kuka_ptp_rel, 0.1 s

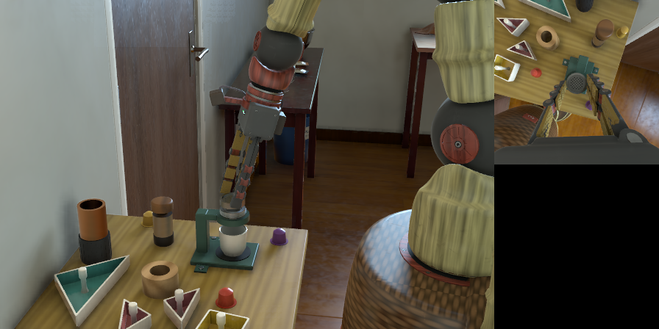R joints 22 12 6 137 39 20 91, 441 -102 141, 24 13 -96, 50 -86 0, 45. Torso joints 264. Camera 24 895 646, 34 -86 -39, -93 -37 0

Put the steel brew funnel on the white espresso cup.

PTP_REL {A1 0.01, A2 0.22, A3 0.42, A4 -0.21, A5 0.84, A6 -0.32, A7 -0.90}
GRIP(41.5)
